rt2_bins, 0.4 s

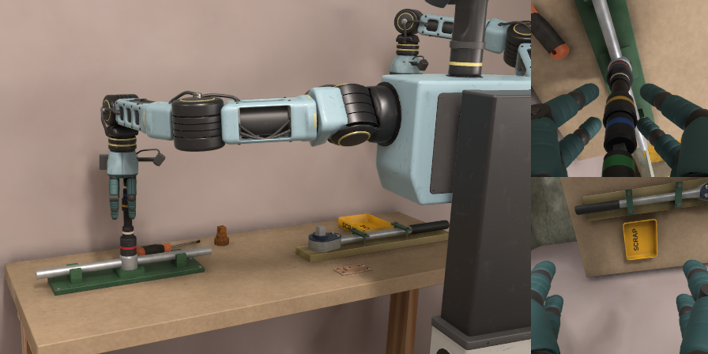R 539 -182 366, 0 0 -100, 0 100 0, 112, tips 19 -66 131, 19 66 131, -19 66 131, -19 -66 131. L 416 597 160, 0 0 -100, -98 18 0, 36, tips 19 26 131, 19 -26 131, -19 -26 131, -19 26 131. Base. Camera -997 817 568, 91 -36 -23, -36 -93 3

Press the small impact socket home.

0 127 127 128 128 128 128 0 128 128 128 128 128 128 128 128 128 128 128 128 128 128 121 128 128 128 172 128 128 128 128 128 128 128 128 128 128 128 128 128 128 128
